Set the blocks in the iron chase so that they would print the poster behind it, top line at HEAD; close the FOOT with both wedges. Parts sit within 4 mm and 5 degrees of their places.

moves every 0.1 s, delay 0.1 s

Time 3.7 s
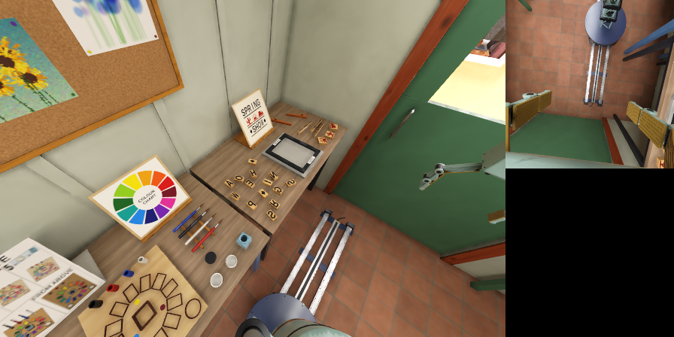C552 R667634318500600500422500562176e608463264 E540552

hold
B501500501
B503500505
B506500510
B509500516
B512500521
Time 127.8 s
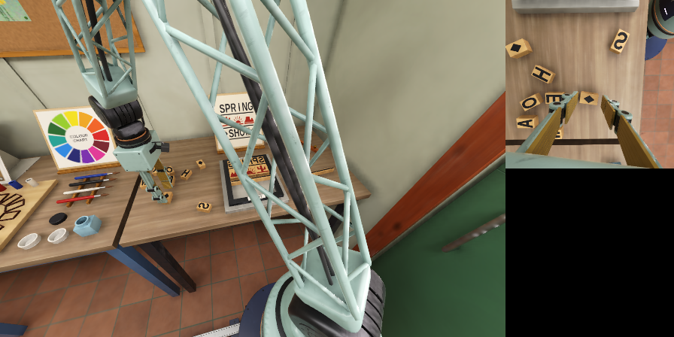C544 R408636356500600500508500400062e472463310 E471543

R501511500
R500507500
R500503500
hold
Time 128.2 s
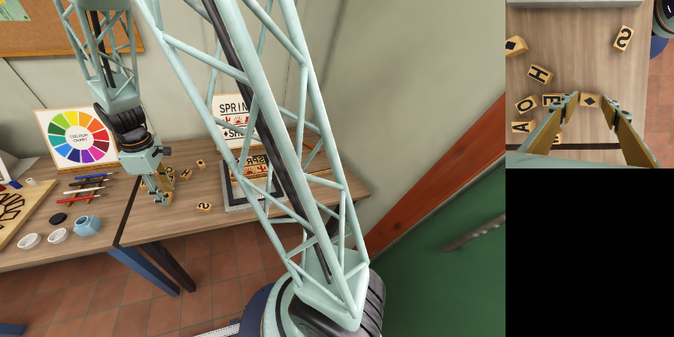C544 R408639356500600500508500400062e470465312 E471543

hold
R500500500500500500480
hold
hold
hold
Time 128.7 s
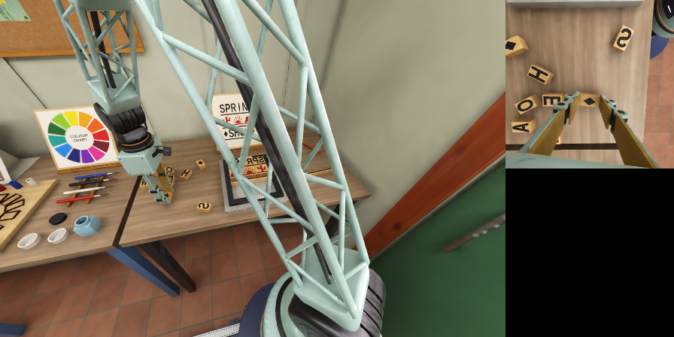C544 R408640356500600500508500400049e470465312 E471543

hold
hold
R500500500500500500490
hold
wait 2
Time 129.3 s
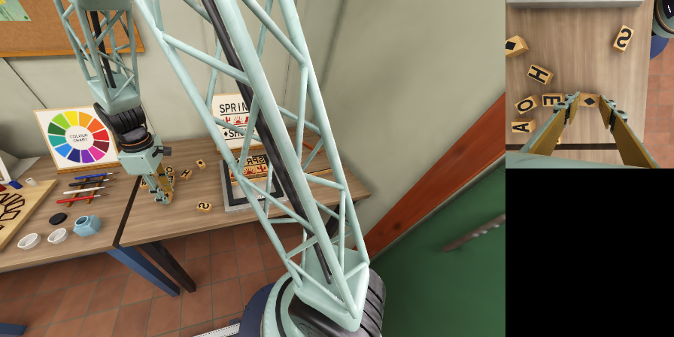C544 R408640356500600500508500400049e470465312 E471543

hold
R500490500
R501479500
R508468500500499500500
R516464501500498500500
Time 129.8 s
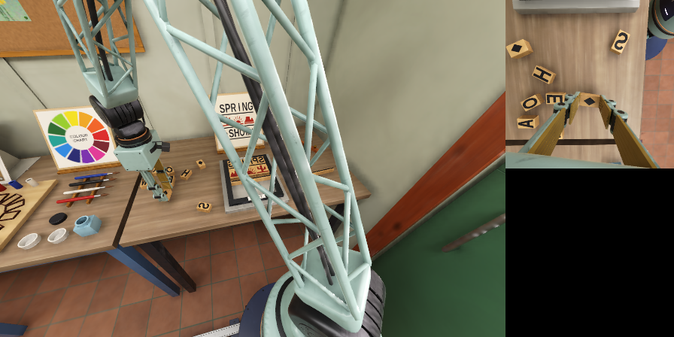C544 R408633356500600500509501400049e473463311 E471543

R529469502499498500500
R540481503499498499500
R547492503499498499500
R548497502500498498500
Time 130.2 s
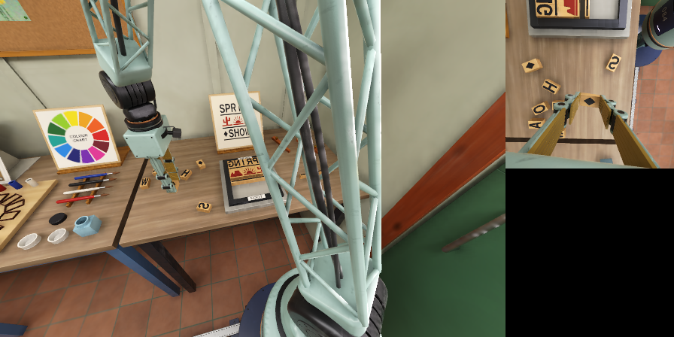C544 R422622357498600500512500401049e487456305 E471543

R549499503500498498500
R548500503500497497500
R549500503
R549501502500498498500
